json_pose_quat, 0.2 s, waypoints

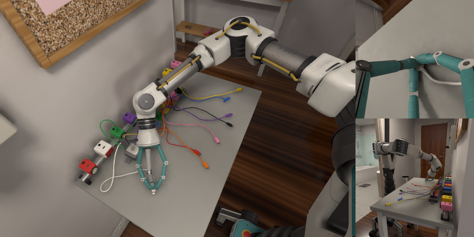R 485 52 13, -40 62 -68, 37 -57 -73, 3, tips 0 -1 197, 10 4 199, -11 4 199. Base. Camera 277 201 681, 32 -53 -79, -88 -47 -4
{"arm": {"position": [0.485, 0.052, 0.013], "rotation": [0.384, -0.878, -0.262, 0.113], "gripper": 0.003, "thumb": [0.000, -0.001, 0.197], "index": [0.010, 0.004, 0.199], "middle": [-0.011, 0.004, 0.199]}, "base": [0.000, 0.000, 0.000]}

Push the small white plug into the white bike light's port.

{"arm": {"position": [0.485, 0.051, 0.018], "rotation": [0.383, -0.879, -0.262, 0.113], "gripper": 0.000, "thumb": [0.000, 0.003, 0.196], "index": [-0.008, 0.000, 0.193], "middle": [0.007, 0.001, 0.193]}}
